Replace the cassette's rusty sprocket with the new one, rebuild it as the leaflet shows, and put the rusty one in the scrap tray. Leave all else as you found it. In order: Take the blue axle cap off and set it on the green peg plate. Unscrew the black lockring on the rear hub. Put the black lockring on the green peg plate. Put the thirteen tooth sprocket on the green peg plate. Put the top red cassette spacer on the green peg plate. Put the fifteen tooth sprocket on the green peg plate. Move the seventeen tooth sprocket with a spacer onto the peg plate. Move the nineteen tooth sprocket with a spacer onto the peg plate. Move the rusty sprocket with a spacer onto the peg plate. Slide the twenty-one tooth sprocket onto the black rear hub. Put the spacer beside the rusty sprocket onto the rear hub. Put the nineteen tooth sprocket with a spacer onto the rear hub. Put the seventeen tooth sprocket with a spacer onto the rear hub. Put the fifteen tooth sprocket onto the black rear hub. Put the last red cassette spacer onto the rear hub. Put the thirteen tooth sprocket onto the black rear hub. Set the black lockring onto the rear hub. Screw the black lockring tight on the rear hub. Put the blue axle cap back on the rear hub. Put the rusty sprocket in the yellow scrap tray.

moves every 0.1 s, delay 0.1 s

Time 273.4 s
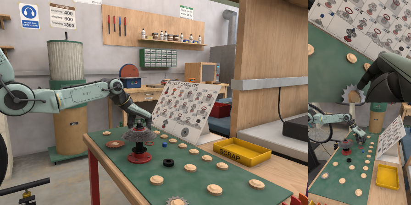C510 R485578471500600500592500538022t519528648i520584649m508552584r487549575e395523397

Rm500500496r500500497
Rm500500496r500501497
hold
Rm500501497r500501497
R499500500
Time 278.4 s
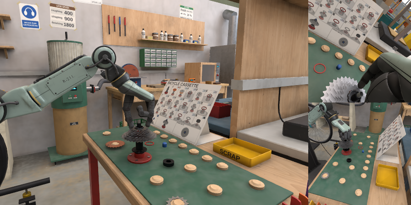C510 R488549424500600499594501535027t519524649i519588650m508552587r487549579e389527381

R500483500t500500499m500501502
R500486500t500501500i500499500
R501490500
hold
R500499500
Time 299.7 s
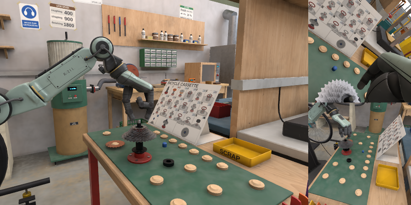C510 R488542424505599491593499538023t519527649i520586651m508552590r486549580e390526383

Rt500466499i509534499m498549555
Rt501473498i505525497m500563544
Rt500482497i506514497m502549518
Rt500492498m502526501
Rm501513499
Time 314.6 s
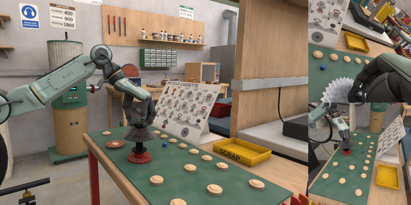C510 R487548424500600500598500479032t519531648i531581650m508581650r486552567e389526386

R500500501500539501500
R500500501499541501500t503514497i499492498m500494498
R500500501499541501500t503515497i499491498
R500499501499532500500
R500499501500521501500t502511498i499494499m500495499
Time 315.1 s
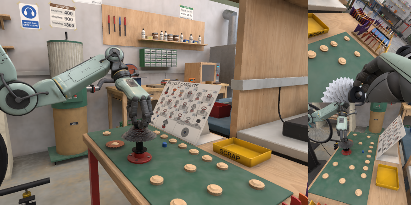C510 R487548424501600500559499419031t519531648i532581650m508581649r486552567e401521398

R500499500500511501500t501504499i499498499m500498499
R500500500500503501500t500499500i499500500m500500499
R500500500500498501500i500501500
R500500500500494501500t500499500m500501500
R500500500500489500500i500501500m500501500
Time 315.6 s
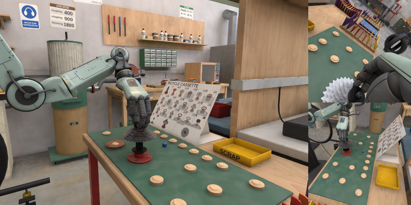C510 R487548424500600500554500416035t519529649i532583651m508582649r486552567e402520399

R500500500500483500500t500497500i500503500m500503500
R500500500500472500500t500493500i499508499m500507500r500499504
R499500499500462500500i499507499m500507500r500499506
R499500499501460500500t501497500i500504499m500504500r500499506
R500500499501461500500r500499506
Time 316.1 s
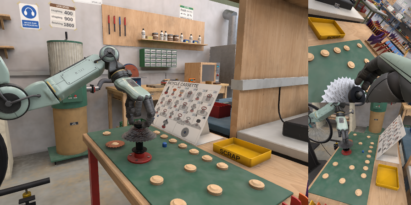C510 R487548424499600500591501458049t519522648i531590650m508590649r486550573e393525389

R500500499501462499500i500499500r500499506
R500500499501463499500r500498505
R500500499501464500500r500499503
R500500499501465500500
R500501499501466500500
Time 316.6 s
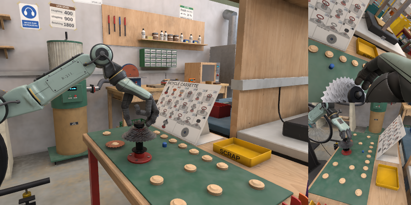C510 R487548423499600499596501528048t520523648i531590650m508590649r487548579e388527381

R500500500501466500500
R501500500501466500500
R501500500500465500500
R501500500500463500500
R501500499501461501500
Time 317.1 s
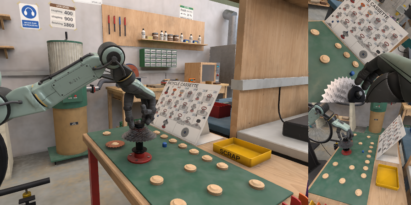C510 R488548424501600499557500582048t520523648i531590650m508590649r487548580e397525380

R501500499501460501500
R501500500500458501500
R501500500500457501500
R501499500500460501500
R500499501500470501500
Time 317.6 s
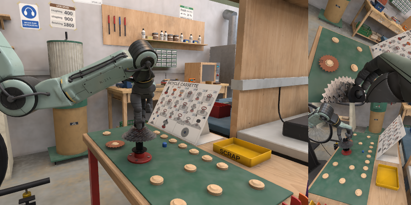C510 R488549423501600500482500598048t520523648i531590650m508590649r487549580e417516381

R500499501500481501500t500502500i500499500m500498500
R499499500500491501500t500506500i500495500m500495500
R500499500499497501500t500509500i500492500m500492500
Rt500504500i500495500m500496500
R500500500t500503500i500500501m500496500
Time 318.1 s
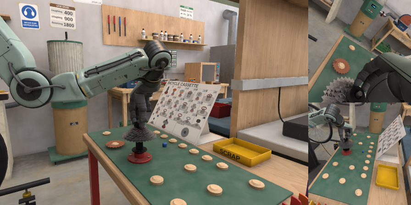C510 R488548424500600500464500593035t520530649i531584650m508583649r487549580e422513383

Rt500499500m500499500
Rt500508498i499495499m500497499r500500498
R500500499500502500500t501513497i499492498m500495498r500500496
R500500499501509500500
R500500500500519500500t502514497i499492498m500493498r500500496
R499500500500531500500t502517496i499491498m500492498r500500497
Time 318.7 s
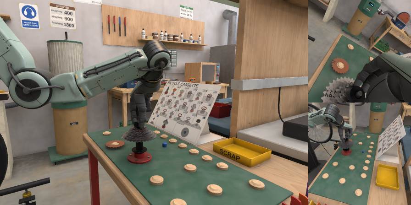C510 R488548423500600500474500596032t519532648i531583650m508582649r487549576e419515382

R499500499500540499500t502518495i499490497m500491497r500500497
R499500499500543499500t502521494i499489497m499491497r500501497
R499500500500542500500t502522493i498488497m499489496r500501497
R499500500500540500500t503523493r500501497
R499500501500539499500r500501497
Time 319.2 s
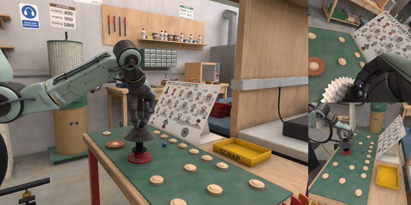C510 R488548423499600500548501588031t519533648i531583650m508582649r487550571e399524379

R499499501500537499500t502522493
R500500501500535499500t502522494m500490497r500501498
R500500501499535499500
R500499501499534500500
R500500501500534500500t502520494i499489497m500491497r500501500
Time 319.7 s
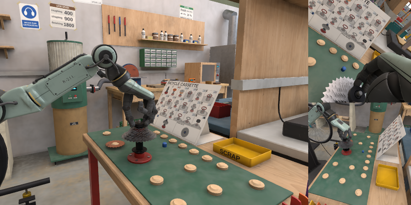C510 R487548423500600500591500542031t520533648i531583650m508581649r486551567e389527380

R500500501500535499500
R500500501499535500500t502519495i498490498m500492497
R501500501499535500500
R501500501499537500500i498490498
R501500501499540501500
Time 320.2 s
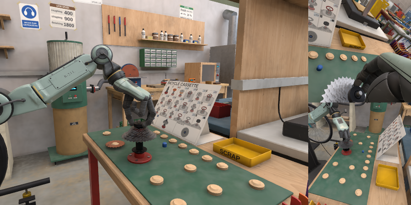C510 R487548424500600501595500469031t519532648i531583650m508581649r486552567e391525388

R501500501499542501500
R501500501499540501500
R501499501499530501500
R501499500499519501500t502512497i499494498m500495498
R500500500500509501500t501503500i500499500m500499500
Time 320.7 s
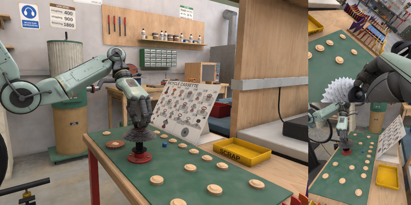C510 R487548424501600500555500416031t519532648i531583650m508581649r486552567e402520399

Rt501500500i500501500m500501500
R500500500500497501500t501499500
R500500500499493500500i500501500
R500500500499488500500t500499500i500501500m500501500
R500500500500481500500t500497500i500504500m500504500
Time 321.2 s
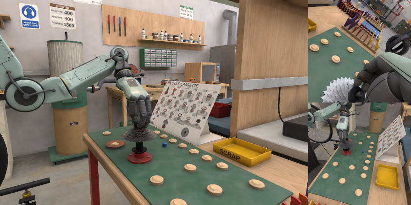C510 R487548424500600500557500418035t519529648i531584650m508583649r486552567e401520398

R500500499501470500500t500493500i500505500m500508500r500498504
R499500498500462500500r500497507
R499500499500460500500m500503500r500497508
R499500499501461500500r500499507
R500500499501462500500m501499501r500500505
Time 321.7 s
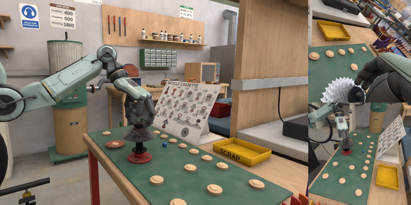C510 R487548424499600499595500468048t519523648i531589650m508590649r487548575e390526387

R500500500501464499500r500500503
R500500500501465499500
R500500499500465500500r500500501
R501501499500465500500
R501500500501466500500
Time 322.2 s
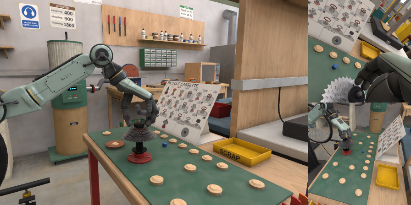C510 R487548423500600499593500536048t519522648i531590650m509590650r487548579e389527381

R501500499501466501500
R501500499501465501500
R501500500501463501500
R501500500500461501500
R501500500500458501500
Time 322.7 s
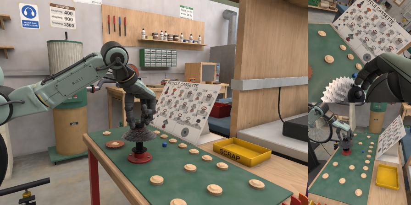C510 R488548423500600499549500587048t519522648i531590650m509590650r487548580e401523380

R501500500501457501500
R501500500501458501500
R500499500500462501500
R500498501500472501500
R500499501500483501500t500503500i500497500m500496500
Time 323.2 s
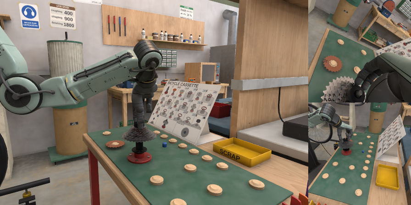C510 R488548423501600500475500597048t519522648i531590650m509590650r487549580e420514382

R499500500499492501500t500506500i500493500m500494500
Rt500509500i500495500m500494500
R500500500500500500500t500504500i500495500m500494500
Rt500503500i500495500m500499500
Rt500503499i500497499m499497498
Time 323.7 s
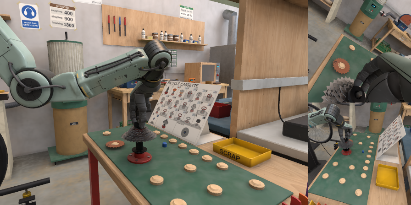C510 R488548424500600500464500593035t519529649i531583650m509583650r487549580e422513383

R500500499t501515497i499493498m499492497r500500497
R500500499500503500500t502519495i499492497m499490496r500500496
R500499499500510500500i499491498m500491497
R500499499500521500500t502519495i498490498m500490497r500500497
R499499500500533500500i498489498m500489497r500500497
R499499500500541500500t502520494i498488497m500488496r500500497
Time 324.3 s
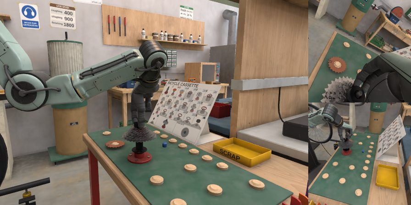C510 R488548423500600500488500599032t519532648i531583650m508582650r487549575e414518381

R499500500500543499500t503523494i498488497r500501497
R499500500500542499500r500501497
R499500500500540499500t502521494r500501497
R499500500500538499500t502520494i499489497r500501497
R499500500500536500500t502519495m499490497
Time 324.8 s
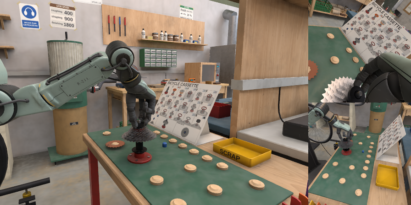C510 R488548423500600500563500578032t519532648i531582650m508582650r486550570e394525380

R499500500500535500500i499490498r500501498
R499500501499535499500t503518495r500501499
R500499501499535499500
R500500501500534500500m500491497
R500500501500534500500t502517496
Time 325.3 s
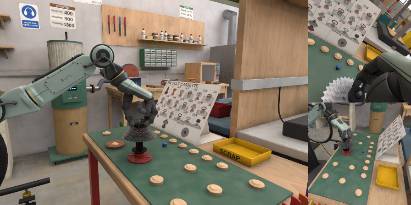C510 R487548423500600501598500521032t519531648i531582650m508581650r486551568e387527382

R500500501499535500500i498491498
R500500501499536500500t502516496m500492498
R500500501499538501500i498492498
R500500501499540501500m500493498
R501500501499542501500t503515497
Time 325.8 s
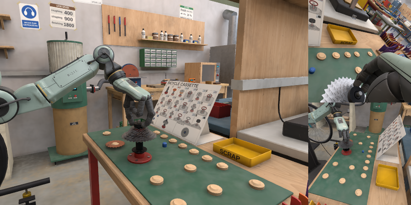C510 R487548424500600501588500452032t519531648i531582650m508581650r486551568e394524391

R501500501500538501500
R500500501499528501500
R500499501499517501500t502509498i499496499m500496499
R500500500500507501500t500501500i500499500m500499500
R500500500t500499500i500501500m500501500
